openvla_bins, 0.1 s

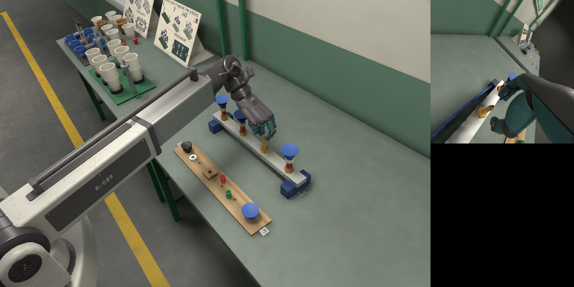R 149 -37 1033, 13 71 69, 71 42 -57, 45, tips 15 17 122, 24 77 123, 6 77 123, -9 31 78, -18 32 70. Base. Camera 862, -13 -71 -69

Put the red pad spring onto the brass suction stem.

113 136 124 127 120 122 122 128 128 128 128 128 128 128 128 128 128 128 128 128 128 128 128 128 128
